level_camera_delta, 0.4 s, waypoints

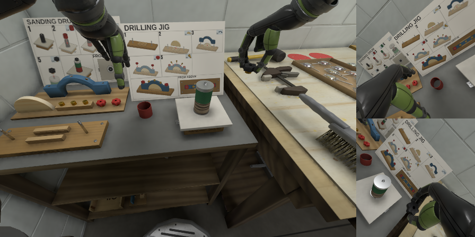R 207 161 380, 0 100 0, -45 1 89, 27, tips 15 25 124, 24 68 126, 6 66 125, -10 42 56, -22 42 51. L -143 163 337, 0 100 1, 19 1 -98, 96, tips 15 12 123, 21 -106 124, 4 -106 125, -13 -107 122, -28 -104 102. Base. Head 7 45. Camera 321, 0 70 71, 100 0 0

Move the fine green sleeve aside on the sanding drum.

R627493511500529500485t502515496i499491498m500494498r500499500l501499500 L628509518501497500500 B500500500
